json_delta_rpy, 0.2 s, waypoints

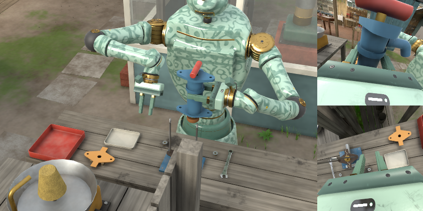R 514 -145 239, 49 0 -87, 0 -100 0, 31. L 532 55 395, 1 -100 0, -100 -1 2, 58. Base. Camera 1803 385 1316, -75 -28 -60, -33 94 -2

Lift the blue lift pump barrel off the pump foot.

{"right": {"position": {"x": -18.3, "y": 142.0, "z": 0.0}, "rotation": {"roll": 0.0, "pitch": -0.1, "yaw": 0.1}}, "left": {"position": {"x": -2.2, "y": 126.5, "z": 5.0}, "rotation": {"roll": -0.3, "pitch": -0.2, "yaw": -0.2}, "grip": 0.44}, "base": {"forward": 0.3, "left": -0.1, "turn_left": 0.0}}
